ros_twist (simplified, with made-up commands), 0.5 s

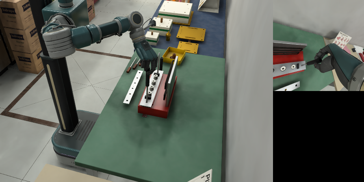R 541 -230 259, -3 -3 -100, 81 -58 -1, 9, tips 15 32 124, 24 55 125, 7 55 125, -10 43 56, -22 42 51. Base. Camera 733 -1131 918, -20 74 -65, 96 27 1

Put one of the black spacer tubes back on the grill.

twist: {linear: {x: 0.002, y: 0.002, z: -0.122}, angular: {x: 0.00, y: 0.00, z: 0.00}}
gripper: {position: 0.000}
thumb: {thumb_x: 0.000, thumb_y: 0.000, thumb_z: 0.000}
index: {index_x: 0.000, index_y: 0.000, index_z: 0.000}
middle: {middle_x: 0.000, middle_y: 0.000, middle_z: 0.000}
ring: {ring_x: 0.000, ring_y: 0.000, ring_z: 0.000}
little: {little_x: 0.000, little_y: 0.000, little_z: 0.000}
cmd_vel: {linear: {x: 0.000, y: 0.000}, angular: {z: 0.000}}
